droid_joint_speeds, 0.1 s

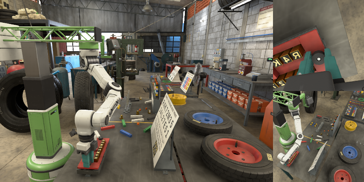R joints 44 65 76 53 -62 -85 -82, 492 -585 66, 0 0 -100, -21 -98 0, 25. Torso joints 504. Base. Camera 749 -1230 588, -5 97 -25, 100 5 1

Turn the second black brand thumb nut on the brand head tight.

[-0.01, 0.04, 0.09, 0.00, -0.08, 0.03, 2.06, 1.00, 0.000, 0.000, 0.000, 0.00]
